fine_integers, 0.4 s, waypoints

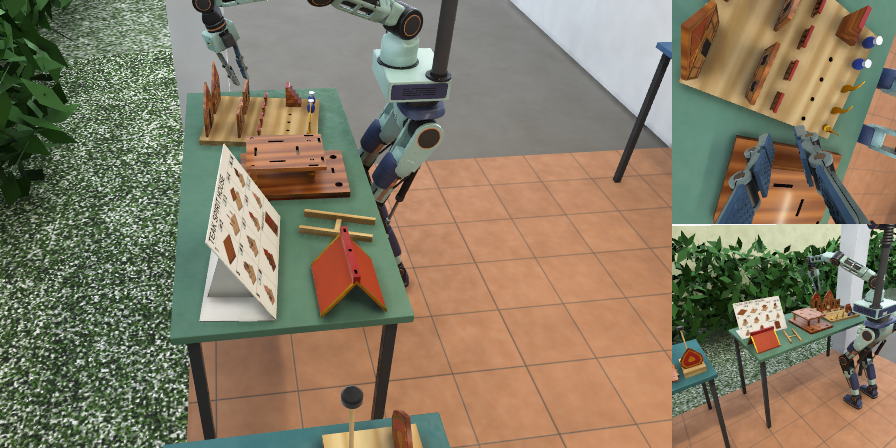R 594 90 1007, -32 -8 -94, -80 -52 31, 28. Base. Camera 590 1979 1903, -14 -76 -63, -99 15 4
59402,9046,100681,25263,-14037,-3590,2761,0,0,0

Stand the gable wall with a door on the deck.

66951,3499,99248,23531,-20775,-2690,2761,-31,-15,0
